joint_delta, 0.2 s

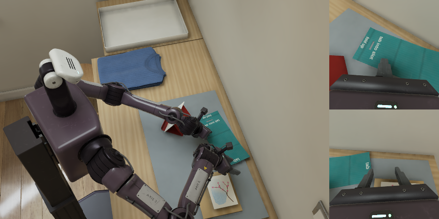R joints 35 61 -51 105 -44 -56 -71, 570 -338 98, 61 -27 -74, -27 -95 12, 60. L joints 48 -4 -70 58 -17 -68 -89, 622 -94 40, 62 8 -78, 13 -99 0, 0. Torso joints 764. Base. Camera -68 -856 1544, 31 52 -79, 83 -56 -4

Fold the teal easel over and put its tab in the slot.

R500500499499501501499500 L532533360534596511540501 B500500500
